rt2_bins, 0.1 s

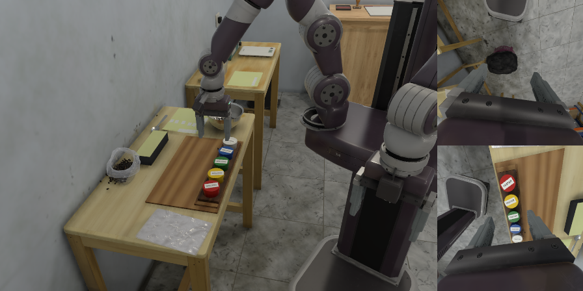R 262 -434 201, 1 0 -100, 43 -90 0, 70. L 404 90 280, 0 0 -100, 0 100 0, 94. Base. Camera 934 162 755, -63 -55 -55, -63 77 -4

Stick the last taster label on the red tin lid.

0 128 128 128 128 128 127 64 128 128 128 128 128 128 0 128 128 128
